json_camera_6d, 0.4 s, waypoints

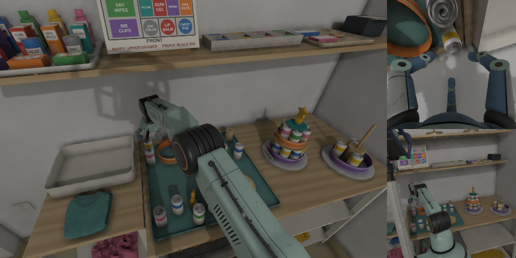R -222 22 916, -22 44 87, -82 -57 9, 72, tips 0 -44 146, 38 22 146, -38 22 146. Base. Camera 729, 0 -78 -63
{"arm": {"position": [-0.222, 0.022, 0.916], "rotation": [-0.535, 0.689, -0.489, -0.815, -0.573, 0.086], "gripper": 0.072, "thumb": [0.000, -0.044, 0.146], "index": [0.038, 0.022, 0.146], "middle": [-0.038, 0.022, 0.146]}, "base": [0.000, 0.000, 0.000]}

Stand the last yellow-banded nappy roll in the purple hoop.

{"arm": {"position": [-0.221, 0.021, 0.916], "rotation": [-0.535, 0.688, -0.490, -0.815, -0.573, 0.085], "gripper": 0.072, "thumb": [0.000, -0.044, 0.146], "index": [0.038, 0.022, 0.146], "middle": [-0.038, 0.023, 0.146]}, "base": [0.002, 0.015, 0.000]}
